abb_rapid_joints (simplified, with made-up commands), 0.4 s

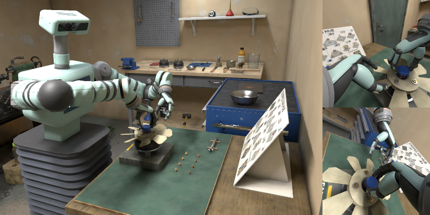R joints 99 53 -83 120 86 -60 71, 433 0 160, -6 4 -100, 71 70 -1, 32, tips 13 17 104, 20 62 106, 5 62 105. L joints 45 46 -22 116 99 -81 68, 466 80 175, -26 -59 -76, -92 40 0, 31, tips 13 -9 105, 13 -69 105, 5 -36 63. Torso joints 248. Base. Camera 885 -912 583, -37 87 -32, 93 37 -4
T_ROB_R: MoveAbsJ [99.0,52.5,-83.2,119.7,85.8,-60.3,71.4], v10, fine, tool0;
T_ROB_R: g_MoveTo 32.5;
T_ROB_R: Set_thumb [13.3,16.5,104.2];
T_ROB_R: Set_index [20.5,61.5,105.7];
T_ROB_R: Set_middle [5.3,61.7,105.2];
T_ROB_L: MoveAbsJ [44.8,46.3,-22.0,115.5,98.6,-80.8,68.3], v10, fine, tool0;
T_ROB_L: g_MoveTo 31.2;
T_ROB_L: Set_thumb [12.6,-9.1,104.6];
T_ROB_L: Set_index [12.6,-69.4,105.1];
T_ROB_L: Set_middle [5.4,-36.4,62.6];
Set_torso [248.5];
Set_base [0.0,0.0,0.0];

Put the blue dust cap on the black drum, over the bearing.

T_ROB_R: MoveAbsJ [99.2,52.3,-84.7,119.8,84.2,-59.1,72.0], v30, fine, tool0;
T_ROB_R: g_MoveTo 18.0;
T_ROB_R: Set_thumb [14.0,26.1,102.6];
T_ROB_R: Set_index [19.2,57.3,104.3];
T_ROB_R: Set_middle [5.2,56.5,103.9];
T_ROB_L: MoveAbsJ [45.2,46.5,-21.9,115.7,98.8,-81.0,68.6], v10, fine, tool0;
T_ROB_L: Set_thumb [12.7,-8.4,104.6];
T_ROB_L: Set_index [12.7,-69.6,105.1];
T_ROB_L: Set_middle [5.4,-36.4,62.7];
Set_torso [246.4];
